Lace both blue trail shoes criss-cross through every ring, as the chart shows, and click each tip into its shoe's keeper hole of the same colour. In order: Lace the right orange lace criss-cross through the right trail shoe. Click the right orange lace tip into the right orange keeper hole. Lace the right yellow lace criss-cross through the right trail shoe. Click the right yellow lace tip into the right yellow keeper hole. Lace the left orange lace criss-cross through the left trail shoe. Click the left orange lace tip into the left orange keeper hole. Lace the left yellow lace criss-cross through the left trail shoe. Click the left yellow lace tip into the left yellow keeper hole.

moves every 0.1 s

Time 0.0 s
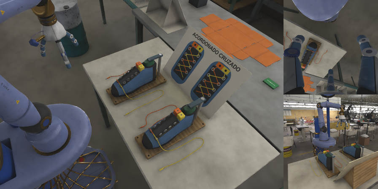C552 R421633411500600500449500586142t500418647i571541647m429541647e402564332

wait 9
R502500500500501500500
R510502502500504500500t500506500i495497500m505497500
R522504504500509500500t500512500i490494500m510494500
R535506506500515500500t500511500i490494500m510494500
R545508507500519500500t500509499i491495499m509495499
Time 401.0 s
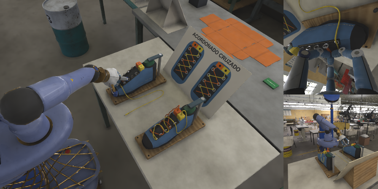C552 R478686423540573555409526532001t500490633i510505633m496502633e429601322

R504500497
R503500497
R503499497
R503498498
R503498498
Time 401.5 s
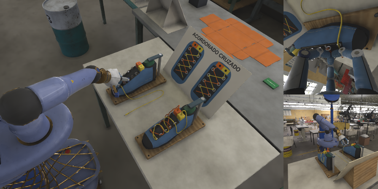C552 R480686422540573555409526532001t500490633i510505633m496502633e428600321

R503498497
R503499497i496498498m503498497
R502499498t500502499
R501499499
R501499499
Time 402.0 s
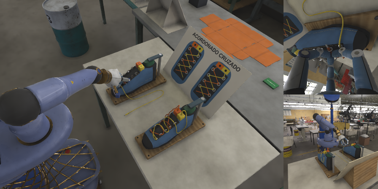C552 R481685421540573555409526532001t500490633i510506633m496502633e428600321

Ri497498498m502499498
Rt500501499m499501498
R500500500i498499499m497502499
Rt500501500m496502500
Ri498498499m497502500
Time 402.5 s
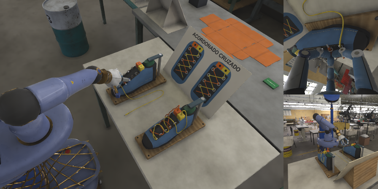C552 R481685421540573555409526532004t500490633i510506633m493504632e427600321

Rt500499500i499499499m497502500
Rt500496499i502500499m496503500
Rt500495499i503500499
Rt500495500i503501500
Rt500498500i501501500
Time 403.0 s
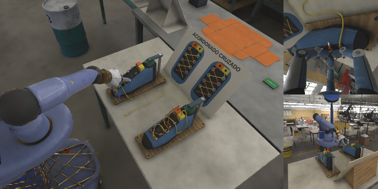C552 R481685421540573555409526532012t500485632i512506632m488507632e427600321

Rt500501500
hold
hold
hold
hold
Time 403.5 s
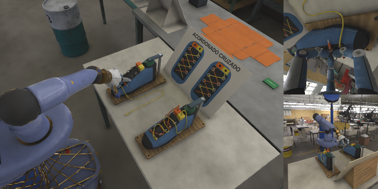C552 R481685421540573555409526532011t500486632i512507632m488507632e427600321

hold
hold
hold
hold
hold
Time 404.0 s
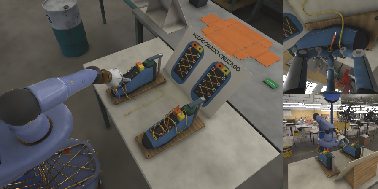C552 R481685421540573555409526532011t500486632i512507632m488507632e427600321

hold
hold
hold
hold
hold
R498495499
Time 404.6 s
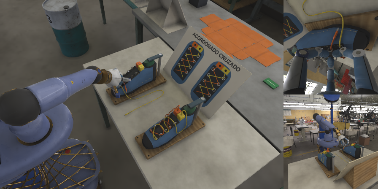C552 R481685421540573555409526532011t500486632i512507632m488507632e427600321

R496490497500499501500t500499500i501500500e493499494
R496487495501496502500e495507483
R498486492503492504500e503525468
R502490488506485508500e518560450
R506495486510477511500e530596444
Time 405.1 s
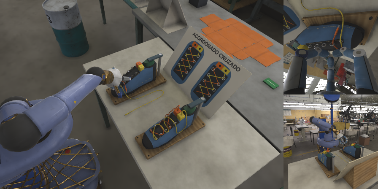C552 R480679417525572564403517519012t500485632i513507632m488507632e428611308

R508500485515472513500e532618456
R509503484519470514500
R509506485523472514500
R510509487525475515500
R509509491522481513500
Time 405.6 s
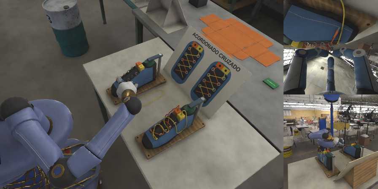C552 R483680409475543587404496474012t500485632i513507632m488507632e441665298

R507508494517487509500
R503505498509493505500
hold
hold
hold
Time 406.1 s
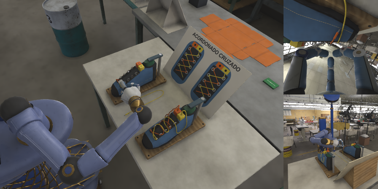C552 R484681408465531588407494465012t500485632i513507632m488507632e443676303

R501508499498499502500
R502516497495497504500
R503522497494496505500
R503523498494496505500
R501522502495496505500
